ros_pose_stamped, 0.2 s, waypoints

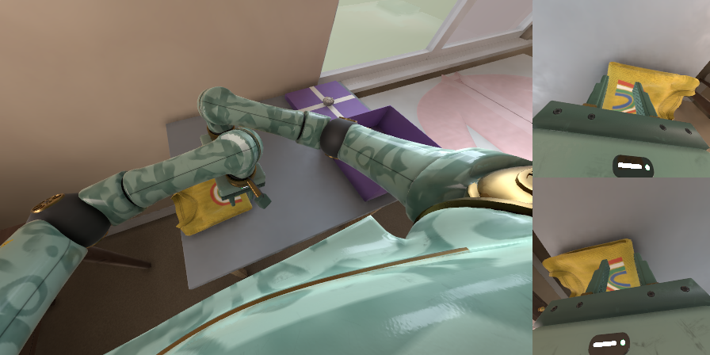R 501 -59 70, 0 9 -100, -1 -100 -9, 43. L 367 -58 71, 4 9 -100, 0 100 9, 43. Base. Head -25 58. Camera 139 -30 533, 48 -22 -85, -42 -91 0
right_pose: {position: {x: 0.5008, y: -0.0593, z: 0.0705}, orientation: {x: -0.999, y: 0.003, z: 0.003, w: 0.043}}
right_gripper: {position: 0.0435}
left_pose: {position: {x: 0.3669, y: -0.0581, z: 0.0712}, orientation: {x: 0.003, y: 0.999, z: 0.044, w: 0.020}}
left_gripper: {position: 0.0434}
base: {forward: 0.0000, left: 0.0000, turn_left: 0.000}
head: {pan: -0.435, tilt: 1.011}

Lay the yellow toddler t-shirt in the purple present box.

right_pose: {position: {x: 0.5006, y: -0.0679, z: 0.0569}, orientation: {x: -0.999, y: 0.003, z: 0.003, w: 0.041}}
left_pose: {position: {x: 0.3671, y: -0.0657, z: 0.0577}, orientation: {x: 0.004, y: 0.999, z: 0.041, w: 0.022}}
base: {forward: 0.0001, left: -0.0001, turn_left: 0.000}
